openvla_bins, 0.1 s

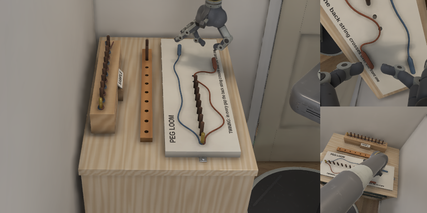R 185 -230 1808, -3 78 62, -87 -33 37, 34, tips 0 -33 158, 30 120 161, 0 25 160, -30 125 157. Base. Camera 1862, 2 -78 -62

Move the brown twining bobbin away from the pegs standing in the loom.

131 124 134 129 109 112 52 128 125 129 128 128 128 128 127 128 128 128 128 128 128 128
